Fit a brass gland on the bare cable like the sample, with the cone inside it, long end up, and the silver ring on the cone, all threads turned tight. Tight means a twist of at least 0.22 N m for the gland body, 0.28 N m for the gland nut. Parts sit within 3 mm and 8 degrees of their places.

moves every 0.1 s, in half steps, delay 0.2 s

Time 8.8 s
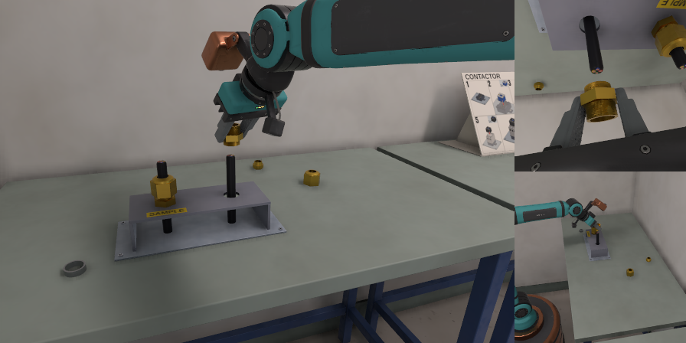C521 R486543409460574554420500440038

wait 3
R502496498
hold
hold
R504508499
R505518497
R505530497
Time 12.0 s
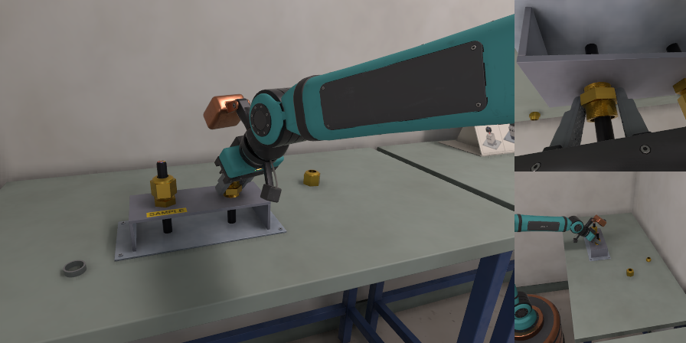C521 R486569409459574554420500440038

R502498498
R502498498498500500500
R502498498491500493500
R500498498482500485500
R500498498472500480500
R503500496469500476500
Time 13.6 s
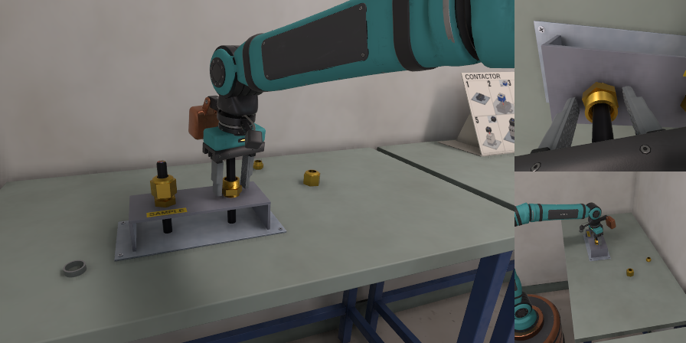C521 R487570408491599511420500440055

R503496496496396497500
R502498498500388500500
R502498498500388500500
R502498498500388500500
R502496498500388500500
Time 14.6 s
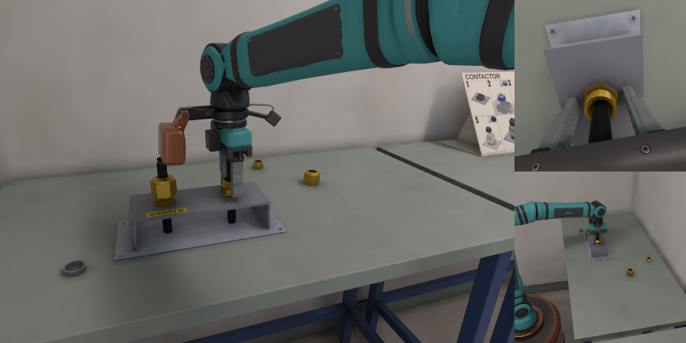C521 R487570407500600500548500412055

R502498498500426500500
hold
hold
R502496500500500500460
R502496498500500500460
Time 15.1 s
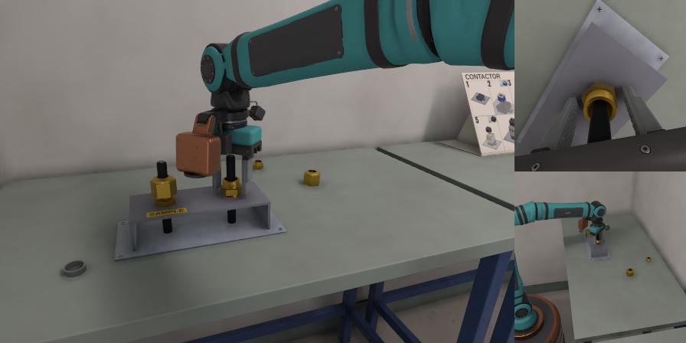C521 R487570407500600500592500460055

R502496498500500500460
hold
R502496498500508500500
R502496498500544500500
R502498498500586500500
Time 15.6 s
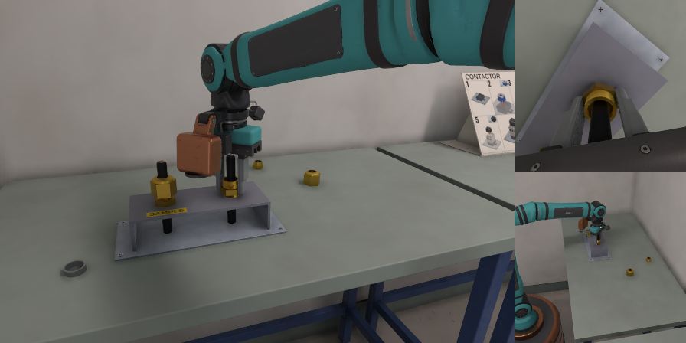C521 R487570407500600500592500461037

R502498498500616500500
R502498498500624500500
R502498498500626500500
R502498498500626500500
R502498498500626500500
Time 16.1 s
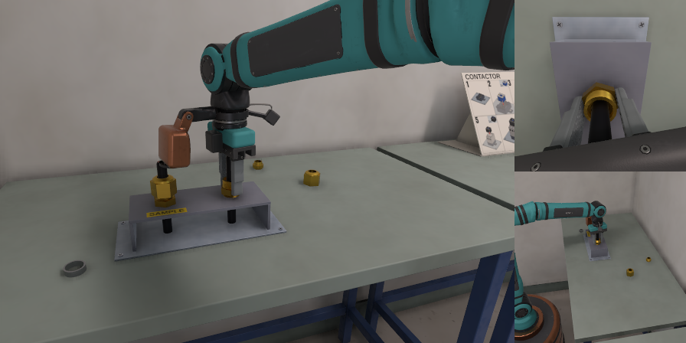C521 R487570407500600500553500415037

R502498498500626500500
R502498498500626500500
R502498500500628500500
R502498500500628500500
R502498500500628500500
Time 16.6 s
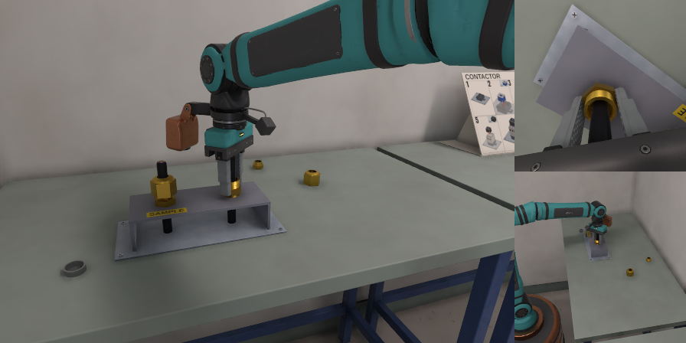C521 R487570407500600500450500413037

R502498500500626500500
R502498500500626500500
R502498500500626500500
R502498500500626500500
R502498500500626500500
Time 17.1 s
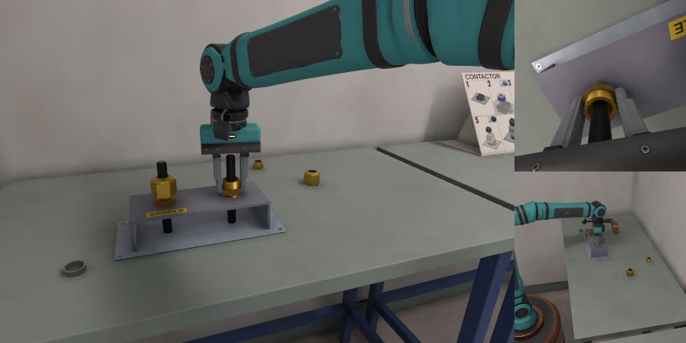C521 R487570407500600500400500493037

R502498500500626500500
R502498500500628500500
R502498500500628500500
R502498500500628500500
R502498500500626500500
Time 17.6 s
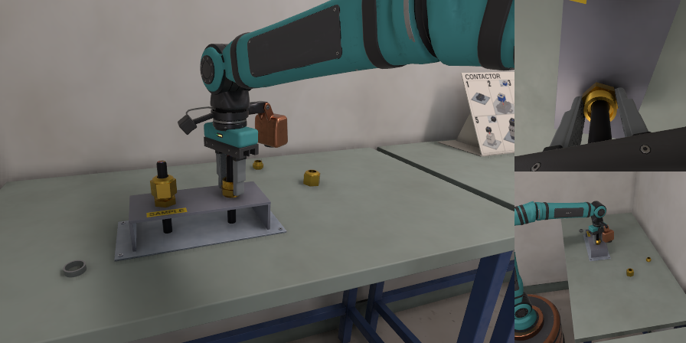C521 R487570407500600500432500573037

R502498500500626500500
R502498498500618500500
R502498498500584500500
hold
hold
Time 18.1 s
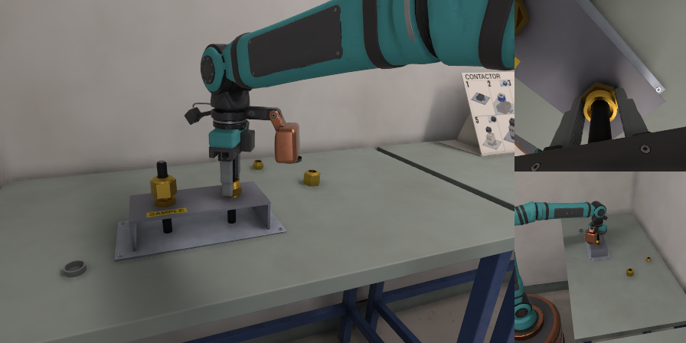C521 R487570407500600500530500596037

hold
hold
R502496498500500500517
hold
hold
R502498498
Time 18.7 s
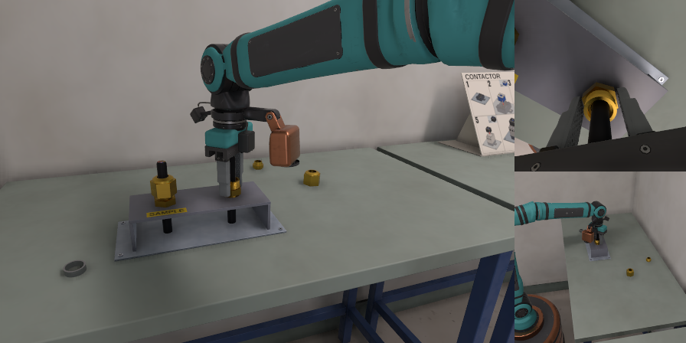C521 R487570407500600500539500592053

R502498498500476500500
R502498498500434500500
R502498498500394500500
R502498498500374500500
R502498498502370500500
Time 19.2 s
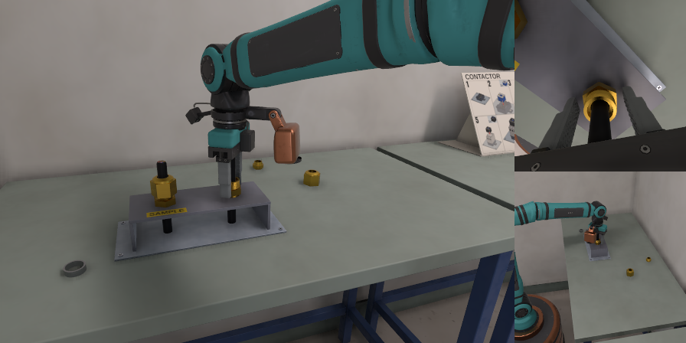C521 R487570407500600500525500597054

R502496498502370500500
R502496498502370500500
R502496498500370500500
R502498498500372500500
R502498498500372500500
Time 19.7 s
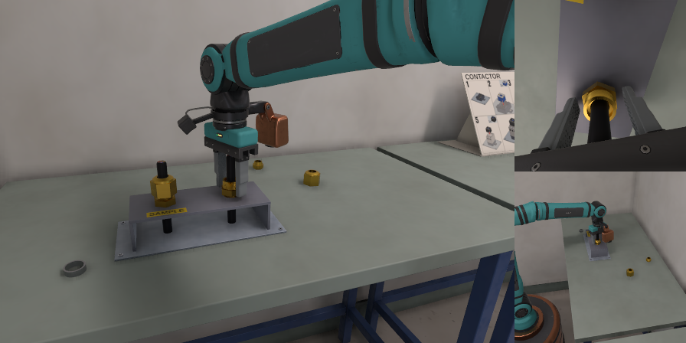C521 R487570407500600500426500567054

R502498498500370502500
R502498498500370502500
R502498498500370502500
R502496498502370500500
R502496498500370500500
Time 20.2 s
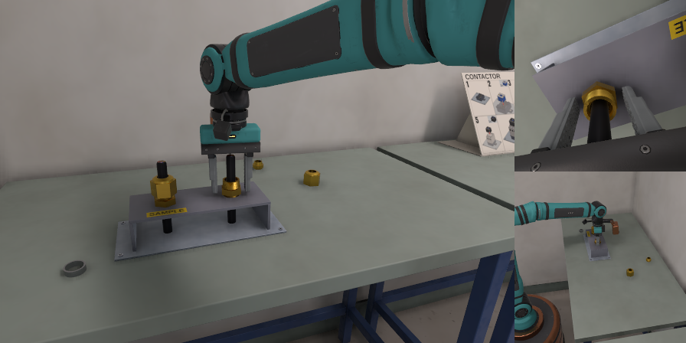C521 R487570407500600500401500483054

R502496498500370500500
R502498498500372502500
R502498498500372502500
R502498498500370502500
R502498498500370500500
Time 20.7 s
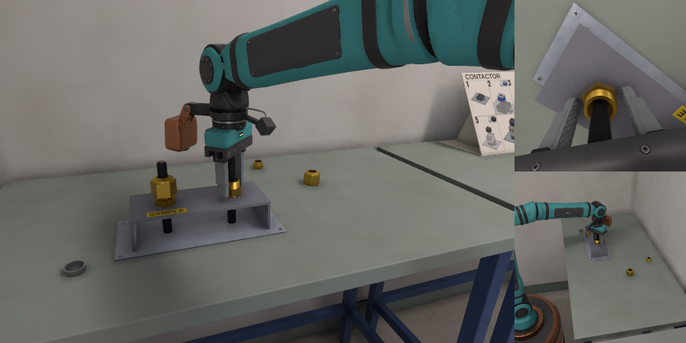C521 R487570407500600500471500404054

R502498498500370500500
R502496498500370500500
R502496500500370500500
R502496500500370500500
R502498498500372500500
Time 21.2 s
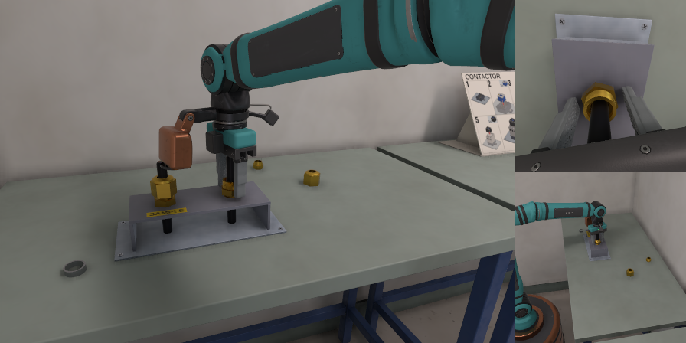C521 R487570407500600500565500424054

R502498498500372500500
R502498498500394498500
R502496498500436498500
hold
hold
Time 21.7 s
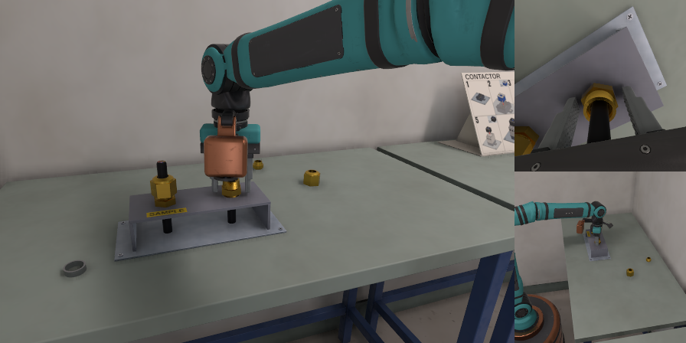C521 R487570407500600500600500507054

R502498498500502500460
R502498498500502500460
R502498498500500500460
R502498498500500500490
R502498498500524500490
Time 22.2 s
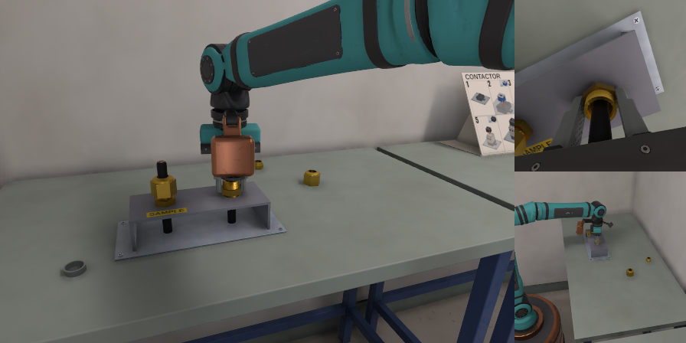C521 R487570407500600500599500512038

R502498498500568500490
R502498498500606500500
R502498498500624500500
R502498498500628500500
R502498498500630500500
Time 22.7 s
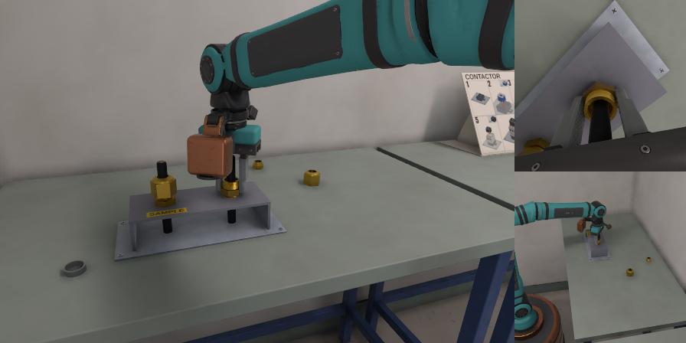C521 R487570407500600500595500470037

R502498498500630500500
R502498498500630500500
R502498498500630500500
R502498498500630500500
R502498498500630500500
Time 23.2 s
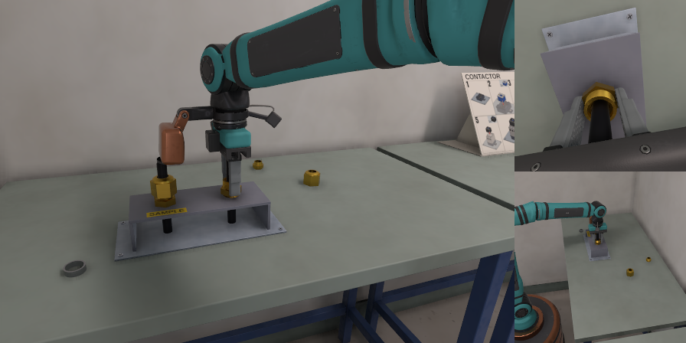C521 R487570407500600500535500406037

R502498498500630500500
R502498500500630500500
R502498500500630500500
R502498500500630500500
R502498500500630500500
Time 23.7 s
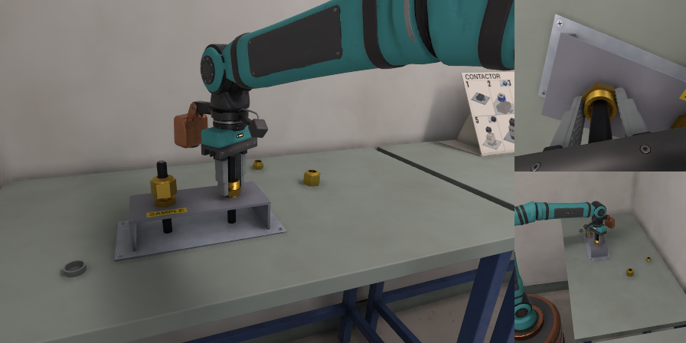C521 R487570407500600500432500427037

R502498500500630500500
R502498500500630500500
R502498500500628500500
R502498500500628500500
R502498500500630500500
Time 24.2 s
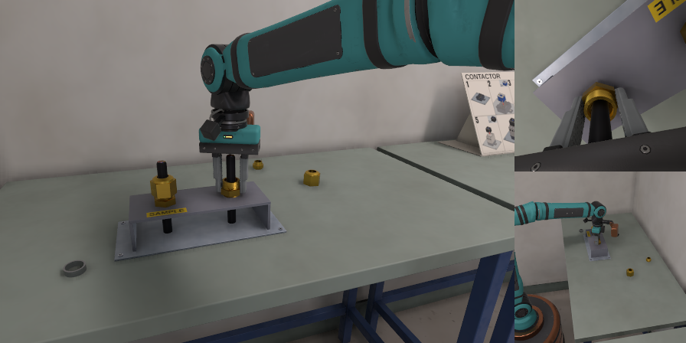C521 R487570407500600500402500519037

R502498500500630500500
R502498500500630500500
R502498500500630500500
R502498500500630500500
R502498498500630500500
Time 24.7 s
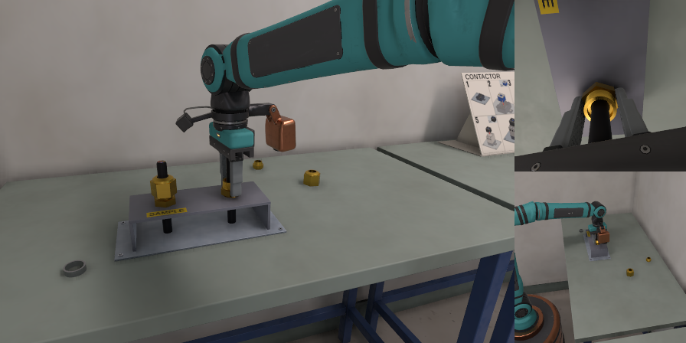C521 R487570407500600500463500593037

R502498498500606500500
R502498498500562500500
R502498498500524500500
hold
hold
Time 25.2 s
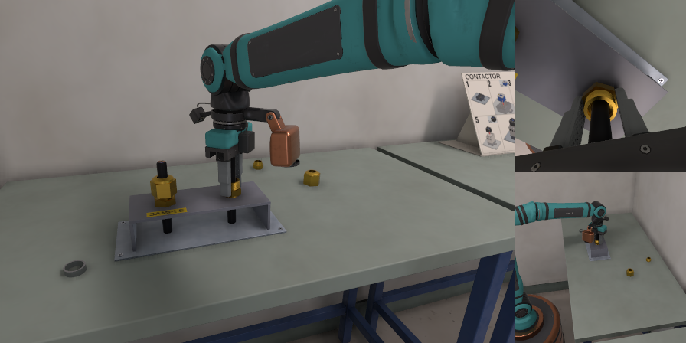C521 R487570407500600500538500592037

hold
R502498498500500500517
hold
hold
hold
R502496498500476500500
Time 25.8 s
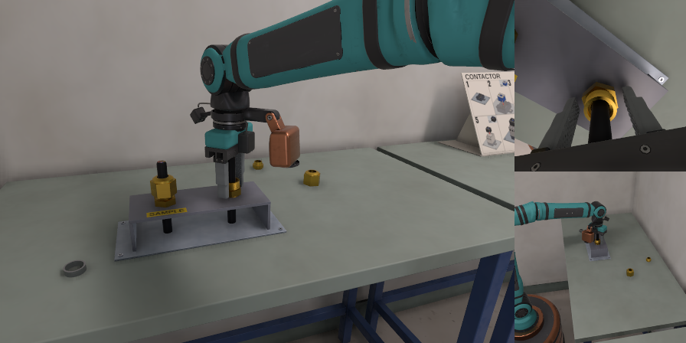C521 R487570407500600500539500592054

R502498498500434500500
R502498498500394500500
R502498498500374500500
R502496498500370500500
R502496498500370500500
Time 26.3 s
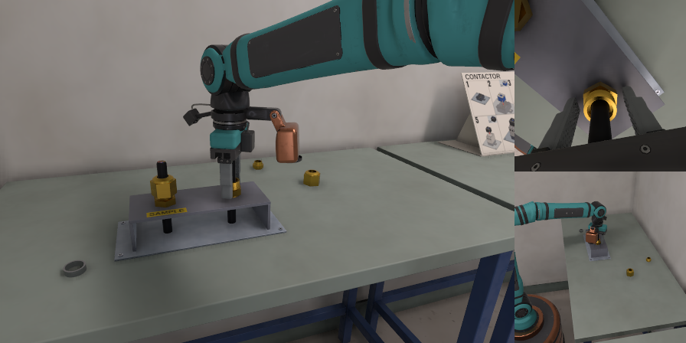C521 R487570407500600500508500600054

R502498498500370500500
R502498498502370500500
R502498498502370502500
R502496498500370502500
R502496498500372500500
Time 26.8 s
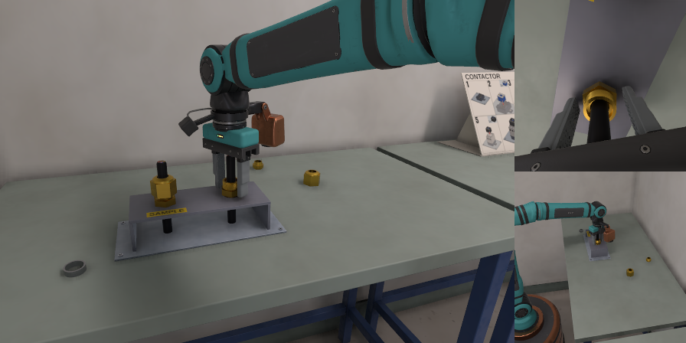C521 R487570407500600499426501567054

R502498498500372500500
R502498498500370500500
R502498498500370502500
R502496498500370502500
R502496498500370502500
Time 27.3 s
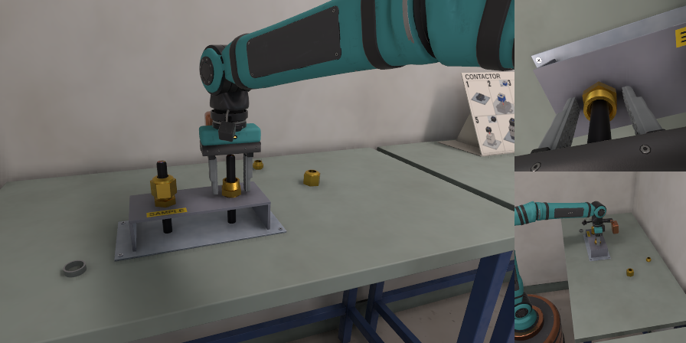C521 R487570407501600500407500464054

R502496498500370500500
R502498498500370500500
R502498498500372500500
R502498498500372502500
R502498500500372502500
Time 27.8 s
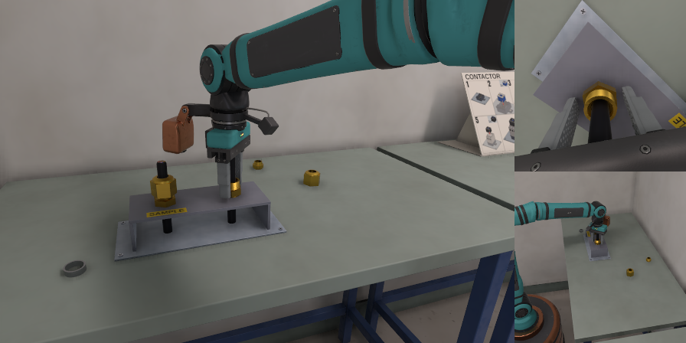C521 R487570407500600500481500402054

R502498500500370500500
R502496498500370500500
R502496498500370500500
R502496498500370500500
R502498498500370500500
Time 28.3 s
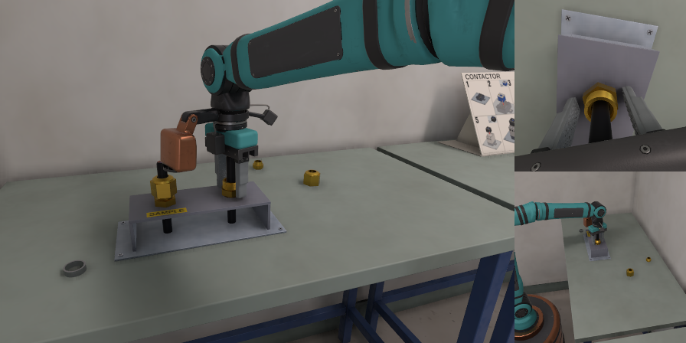C521 R487570407500600500572500431054

R500498498500394498500
R500498498500438498500
hold
R502498498500496500500
R502498498500500500460
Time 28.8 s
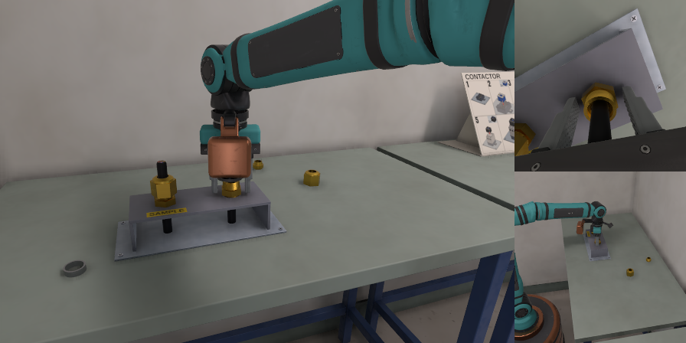C521 R487570407500600500599500510054

R502496498500500500460
R502496498500500500460
R502496498500500500490
R502496498500526500490
R502496498500568500490
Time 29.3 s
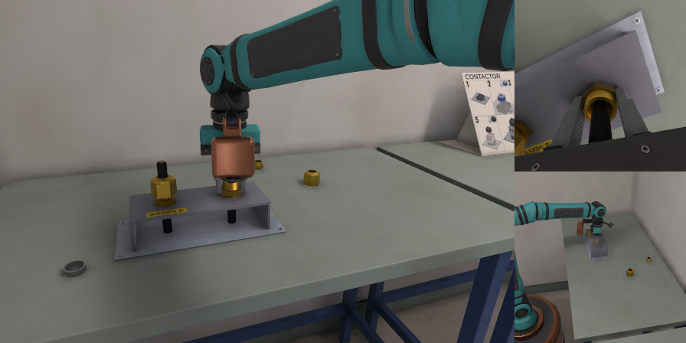C521 R487570407500600500599500513038

R502496498500606500500
R502496498500624500500
R502496498500628500500
R502496498500630500500
R502496498500630500500
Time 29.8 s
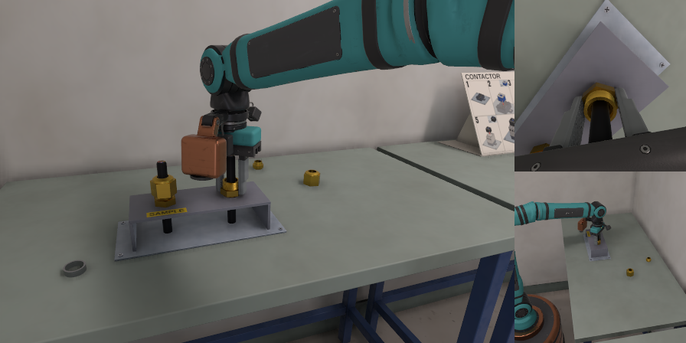C521 R487570407500600500592500460037

R502496498500630500500
R502496498500630500500
R500496498500630500500
R500496498500630500500
R500496500500630500500
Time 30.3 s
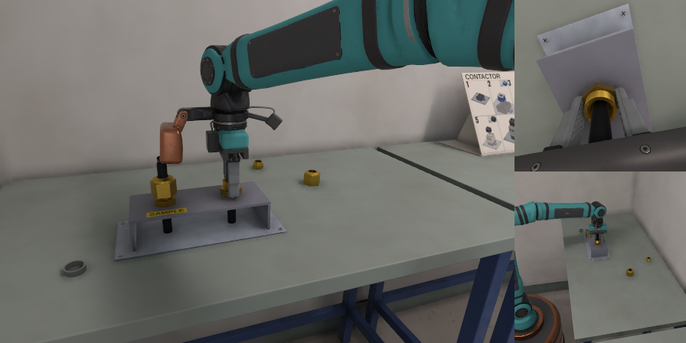C521 R487570407500600500516500401037

R502496500500630500500
R502496500500628500500
R502496500500628500500
R502496500500630500500
R502496500500630500500
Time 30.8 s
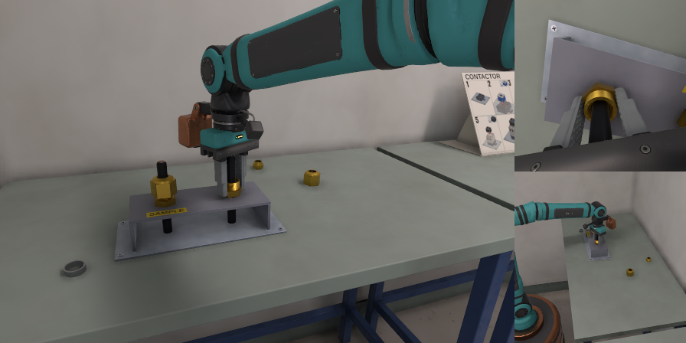C521 R487570407500600500432500427037

R502496500500630500500
R502496500500630500500
R502496500500630500500
R502496500500630500500
R502496500500630500500
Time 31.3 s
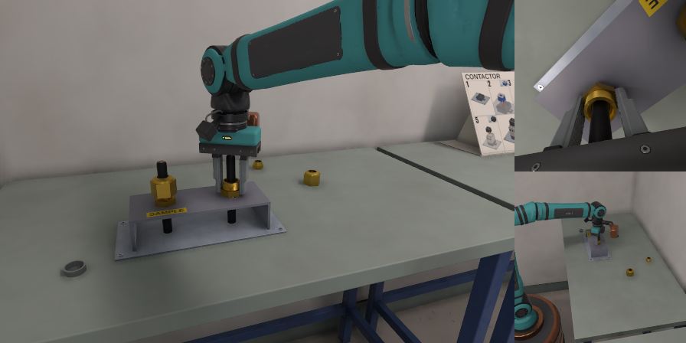C521 R487571407500600500404500528037

R502496500500630500500
R502496500500630500500
R502496500500630500500
R502496500500630500500
R502496498500606500500
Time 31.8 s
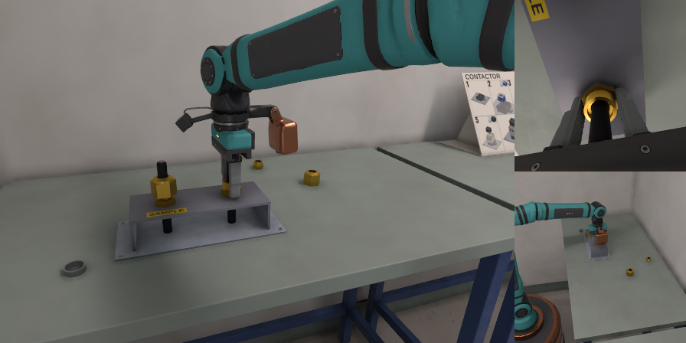C521 R487571407500600500473500596037

R502496498500562500500
hold
hold
hold
hold
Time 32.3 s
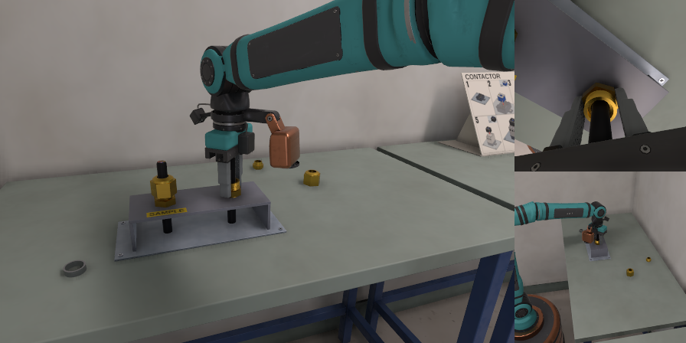C521 R487571407500600500539500592037

hold
R504496499
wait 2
R504496499500500500517
hold
R502496498
hold
R500498498500476500500
R502498498500434500500
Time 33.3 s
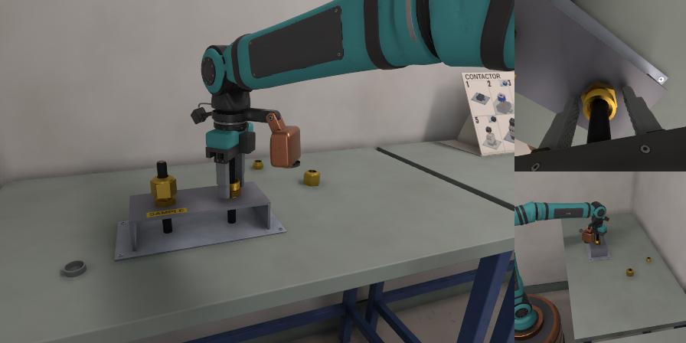C521 R488570407500600500539500592054

R502496498500394500500
R502496498500376500500
R502496498500370500500
R502498498500370500500
R502498498500370500500
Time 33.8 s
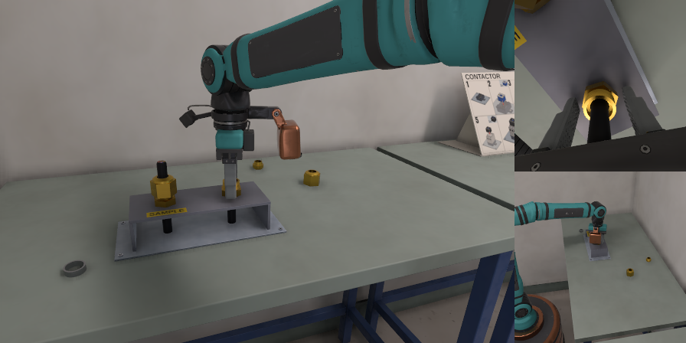C521 R487570407500600500487500599054

R502498498500370500500
R502498498502370500500
R502498498502370502500
R503498496500370502500
R502496498500372500500
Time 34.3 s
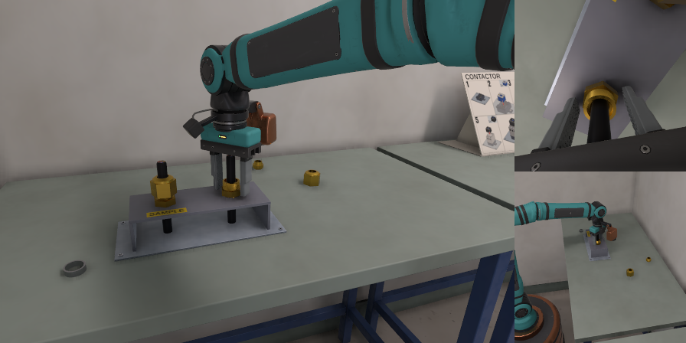C521 R487570407500600500409501542054

R502496498500372500500
R502496498500370500500
R502498498500370502500
R502498498500370502500
R502498498500370502500
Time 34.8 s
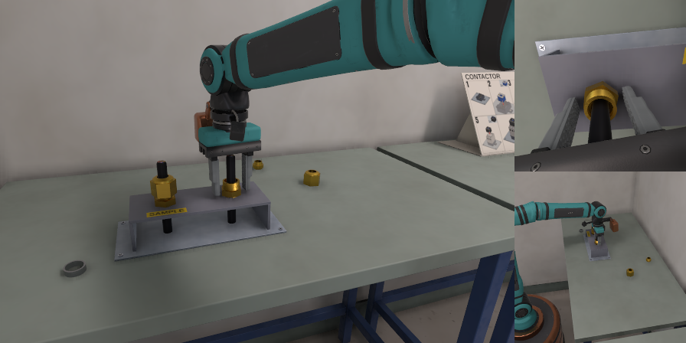C521 R487570407501600500416500446054

R502496498500370500500
R502496498500370500500
R502498498500372500500
R502498498500372500500
R502498498500370500500
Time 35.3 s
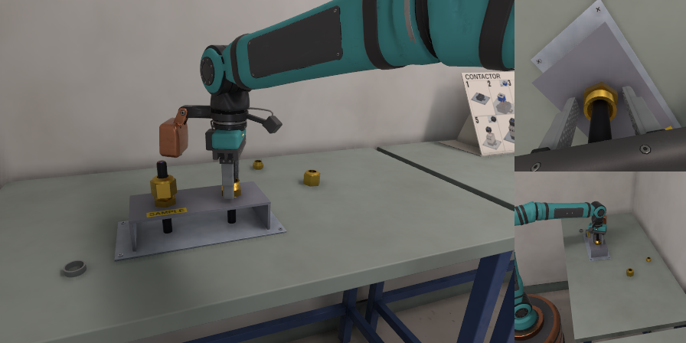C521 R487570407500600500501500400054

R502496500500370500500
R502496500498370500500
R502498500498370500500
R502498498500370500500
R503498496500394500500
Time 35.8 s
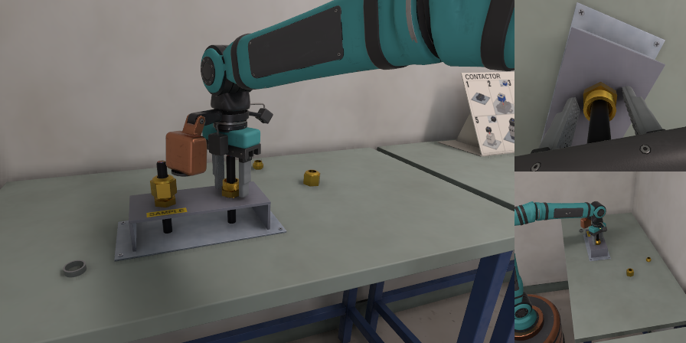C521 R488570407500600500585500447054

R503496496500438500500
hold
hold
R500498498500500500460
R502498498500500500460
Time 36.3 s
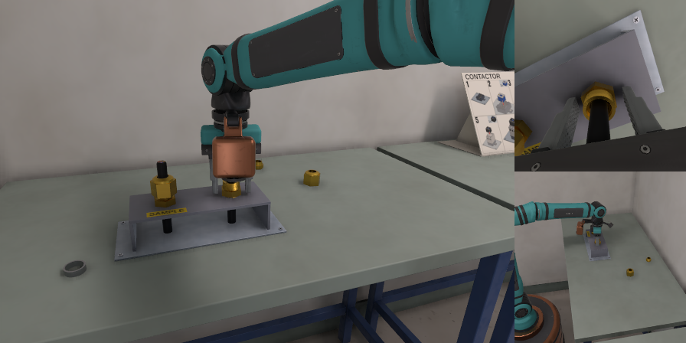C521 R488570407500600500599500512054

R502498498500500500460
R502498498500502500490
R502498498500526500490
R502498498500568500490
R502498498500604500500
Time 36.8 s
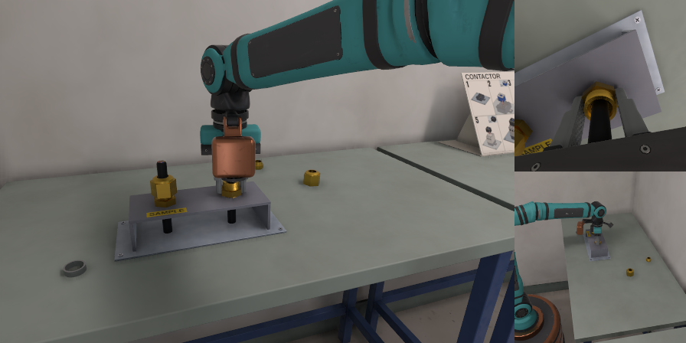C521 R487570407500600500599500513037

R502498498500624500500
R502498498500628500500
R504498499500630500500
R504498499500630500500
R504498499500630500500
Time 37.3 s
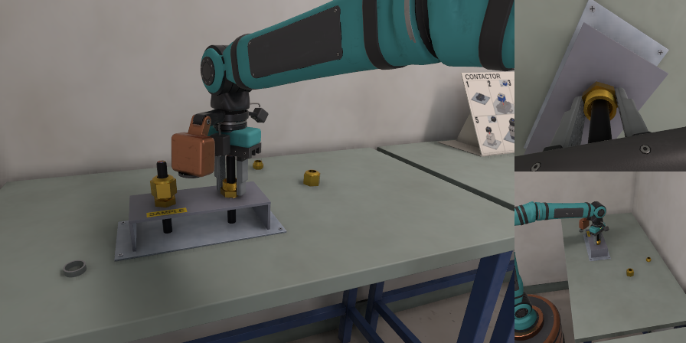C521 R487570407500600500582500443037

R504498499500630500500
R502498498500630500500
R502498498500630500500
R502498498500630500500
R504498499500630500500
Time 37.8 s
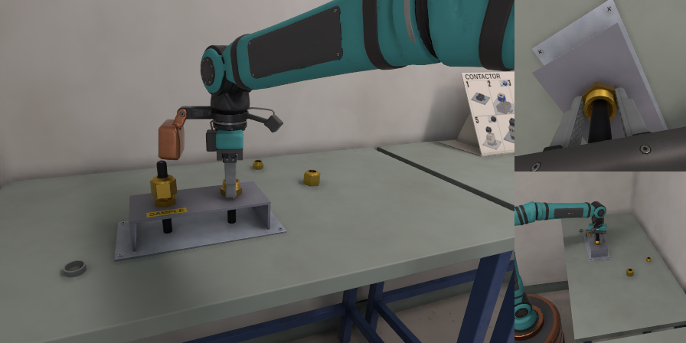C521 R487570407500600500506500400037

R504498499500630500500
R504498499500630500500
R502498498500630500500
R502498498500630500500
R502498498500630500500
